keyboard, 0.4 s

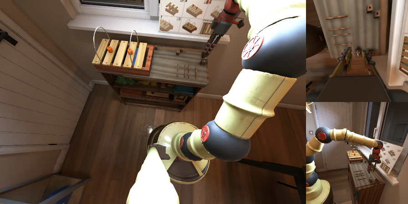R 341 489 547, -5 100 -3, 22 4 98, 36. Base. Camera 628, 0 93 36, 100 0 0

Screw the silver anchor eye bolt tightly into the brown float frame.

> d18 f38 i1 q3 l1
